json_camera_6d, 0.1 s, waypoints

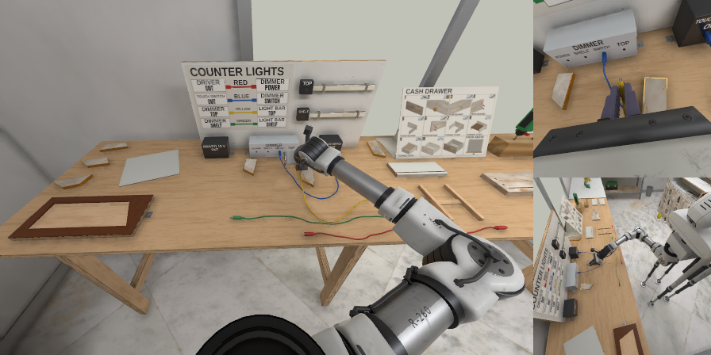R 108 -68 745, -9 1 100, 99 -7 9, 10. Base. Head -4 41. Camera 509, 0 -76 -66
{"arm": {"position": [0.108, -0.068, 0.745], "rotation": [-0.070, -0.998, 0.002, 0.993, -0.070, 0.093], "gripper": 0.010}, "base": [0.000, 0.000, 0.000], "head": [-0.070, 0.715]}

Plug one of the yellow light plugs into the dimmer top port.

{"arm": {"position": [0.113, -0.078, 0.787], "rotation": [-0.024, -1.000, 0.004, 0.999, -0.024, 0.040], "gripper": 0.000}, "base": [0.000, 0.000, 0.000], "head": [-0.067, 0.714]}
